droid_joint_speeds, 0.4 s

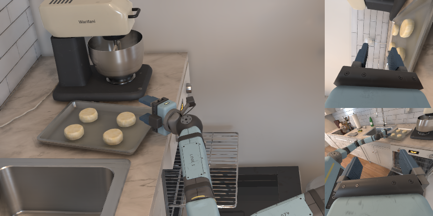R joints 64 26 -15 117 -84 70 1, 487 -138 1222, 18 98 -7, 98 -19 -3, 94. L joints 57 66 -49 106 2 -45 -23, 718 493 1027, 98 18 3, 2 10 -99, 51. Torso joints 101. Camera -460 1211 1838, 72 -47 -51, -60 -80 -10

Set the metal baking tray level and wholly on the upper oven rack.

[0.00, 0.00, 0.00, 0.00, 0.00, 0.00, 0.00, 0.00, 0.26, -0.20, -0.06, -0.10, 0.61, -0.74, -0.27, 0.49, 0.000]
